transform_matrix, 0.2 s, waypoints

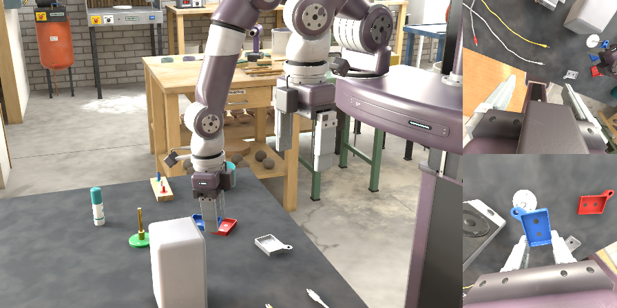R 462 -170 103, -6 4 -100, -70 -71 1, 44. L 411 52 320, 0 0 -100, 0 -100 0, 94. Base. Camera 911 681 633, -47 -81 -37, -86 50 -1
right matrix: 0.709 -0.703 -0.058 0.462 -0.701 -0.711 0.044 -0.170 -0.072 0.010 -0.997 0.103; gripper: 0.044
left matrix: 1.000 0.000 -0.002 0.411 0.000 -1.000 0.001 0.052 -0.002 -0.001 -1.000 0.320; gripper: 0.094
base: 0.000 0.000 0.000

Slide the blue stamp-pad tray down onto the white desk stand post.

right matrix: 0.709 -0.702 -0.057 0.462 -0.701 -0.712 0.044 -0.170 -0.071 0.009 -0.997 0.101; gripper: 0.034
left matrix: 1.000 0.000 -0.002 0.411 0.000 -1.000 0.001 0.051 -0.002 -0.001 -1.000 0.320
